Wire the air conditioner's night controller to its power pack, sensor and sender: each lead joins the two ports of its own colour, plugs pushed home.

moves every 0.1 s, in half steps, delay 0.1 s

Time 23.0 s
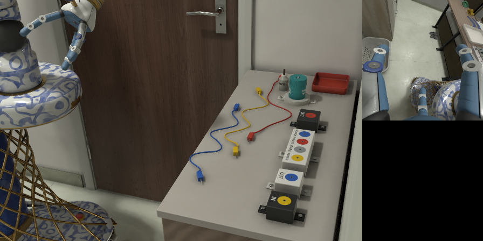C530 R415597515447558439429508570142t500418647i571541647m429541647e377524563

hold
B502500500
B508501500
B517501500
B525502500
B531503500
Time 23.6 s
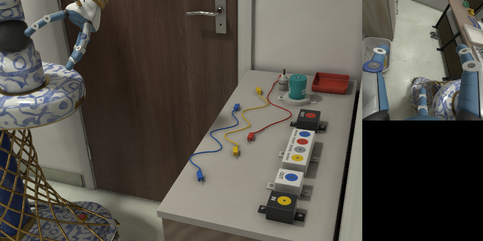C530 R420597514447558438429508569142t500418647i571541647m429541647e380524562

B536503500
B540503500
B543503500
B544504500
B543504500
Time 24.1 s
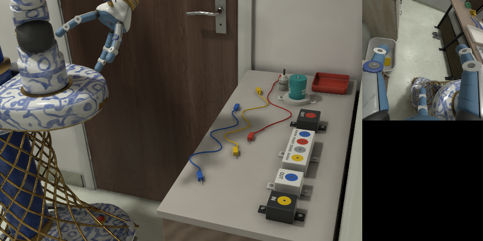C530 R441597509447558439429508570142t500418647i571541647m429541647e400524557

B540503500
B536503500
B531502500
B525502500
B517501500
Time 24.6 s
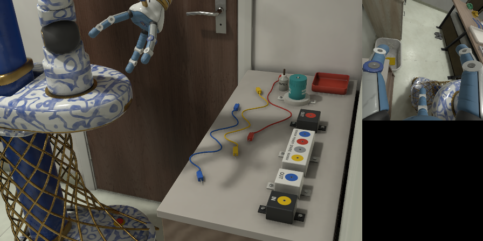C530 R460597505447558439429508570142t500418647i571541647m429541647e420524552

B509501500
hold
hold
hold
hold
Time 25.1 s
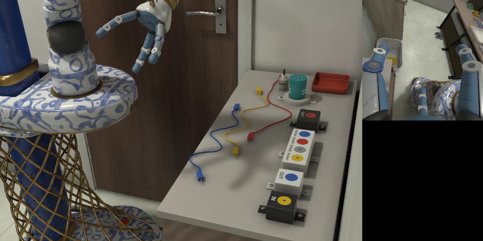C530 R463597504447558439429508570142t500418647i571541647m429541647e425524551

Rt500498498i500500499m500500499
Rt500508502i490494503m510494503
Rt500521507i485492505m515492505
Rt500521506i485492504m515492504
Rt500522504i485492503m515492503
Rt500527501i485491502m515491502
Rt500528498i485491501m515491501
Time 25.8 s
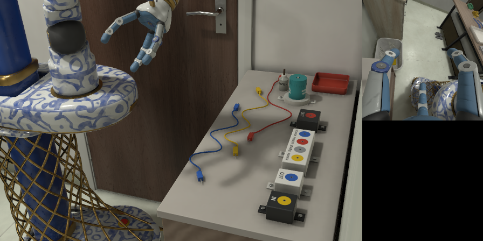C530 R463597504447558439429508570108t500440652i555532651m446532651e425524551

Rt500527496i485491500m515491500
Rt500526492i485491499m514491499
Rt500525490i486491498m514491498
Rt500524488i486492497m514492497
Rt500522486i486492497m514492497
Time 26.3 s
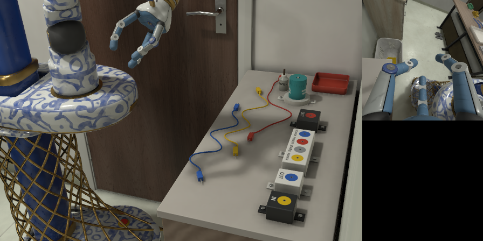C530 R463597504447558439429508570045t500483645i532519651m467519651e425524551

Rt500520484i488493496m512493496
R501504503501502498500t500517485
R501512507501508494500t500514487i496498498m504498498
R502524514502516486500t500512489
R505536524504524477500t500511484
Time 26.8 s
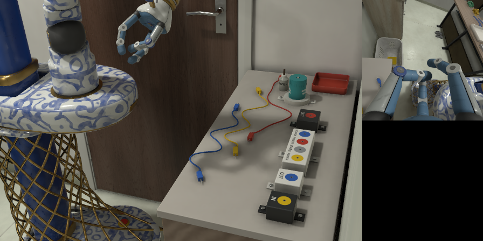C530 R463598505446559440431509571019t500514624i517510647m483510647e425524551

R507548534505534474500t500510487e511504494
R511556544505544469500t500506491e517506492
R515564555505554465500t500502494e518508488
R519568565505566465500e522508486
R525568577504580467500t500500497e526510485
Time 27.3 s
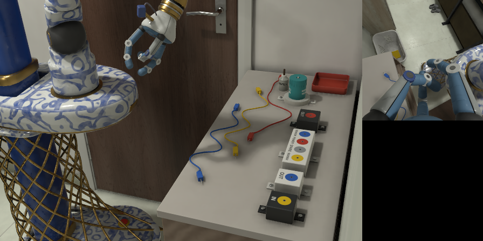C530 R465612516446575462464521591028t500527607i517510647m483510647e429526548

R532566585502590470500t500500496e528512486
R540562592501600474500t500500496e530514487
R549556596501610483500t500500496e534516489
R558550596500618491500e537518490
R566544593500624500500e538518493
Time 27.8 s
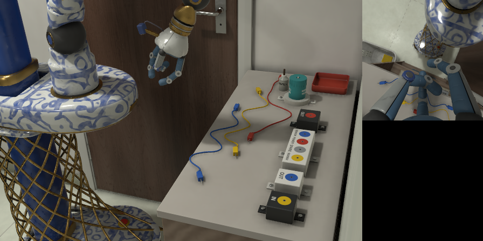C530 R475630540453588507551521584028t500527600i517510647m483510647e437529545

R573540587500628509500e538518497
R578534576501628518500t500501501e539520500
R582532565502626525500e538520504
R584530553502622529500t500501502e537518506
R582528541504618535500e536518507
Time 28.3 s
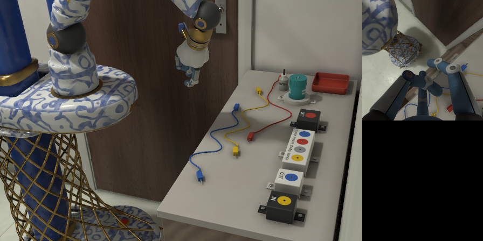C530 R495640564477584548593533487028t500528600i517510647m483510647e449535544

R579526529506612536500t500500502e534518511
R575526518507602534500e529516513
R568524509508594532500t500500501e527516512
R561522501508584530500e523514512
R551520499508572526500e520512513
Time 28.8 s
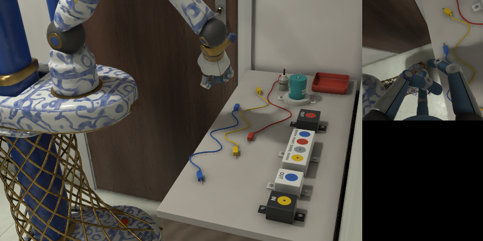C530 R517647572506579561527558423028t500528602i517510647m483510647e458540547

R541516496506558520500e515508511
R531512494506546516500e512506508
R520508494504532511500e508504506
R512504497502518505500
R504502500501508503500
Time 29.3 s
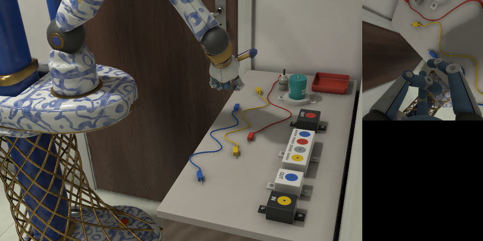C530 R527652571521578559476563426028t500528602i517510647m483510647e463542550

hold
hold
hold
hold
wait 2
R506522507500498500500
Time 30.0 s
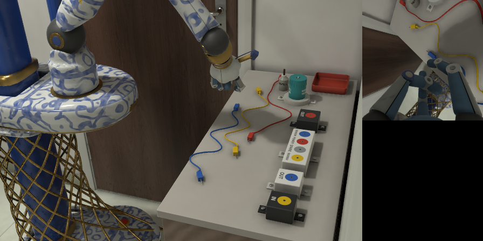C530 R528652571522578559472563427028t500528602i517510647m483510647e463543550

R511546514
R514556517500498500500
R512554516
R512554516499498497500
R514552517
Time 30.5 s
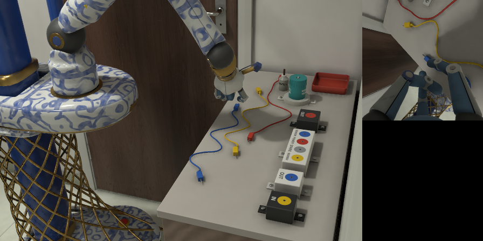C530 R531664574521578559474563427028t500528603i517510647m483510647e470550549

R509542513
R503530508
R500518504500500500500
R501508503
R502504501
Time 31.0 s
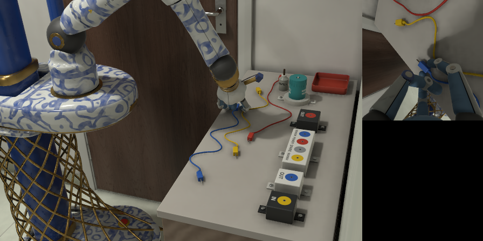C530 R533673577521578559475563427028t500528603i517510647m483510647e475557548

hold
hold
Rm501500500
hold
Rm501501501
hold
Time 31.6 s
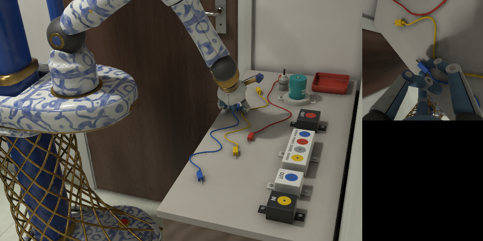C530 R533674577521578559475563427028t500528602i516509646m484509647e475557548

Rm500501500
Rm499501500
Ri494496501
Ri487493493m504498500
Ri487493493m512493494
Ri487493493
